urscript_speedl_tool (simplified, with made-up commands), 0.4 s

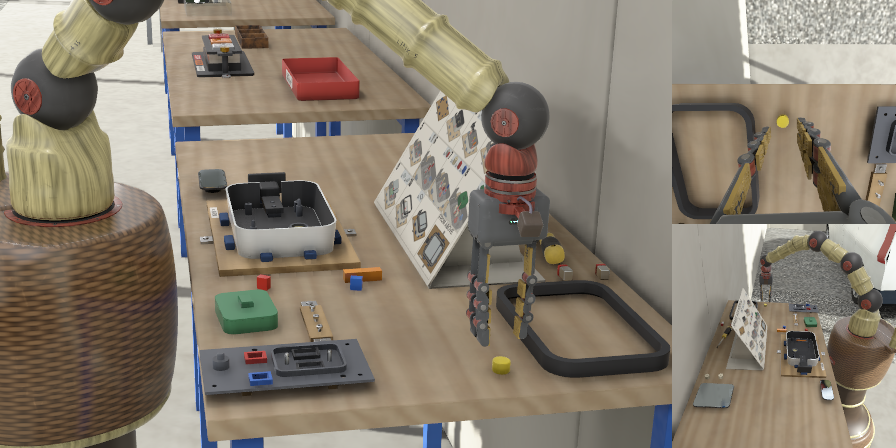R 218 592 1293, -1 100 0, -98 -1 -21, 42. Base. Camera 658, 0 33 94, 100 -1 0

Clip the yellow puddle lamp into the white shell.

speedl(in_tool([0.013, -0.004, 0.024, 0.00, 0.00, 0.00]), a=5)
rq_move(174)
set_base([0.000, 0.000, 0.000])
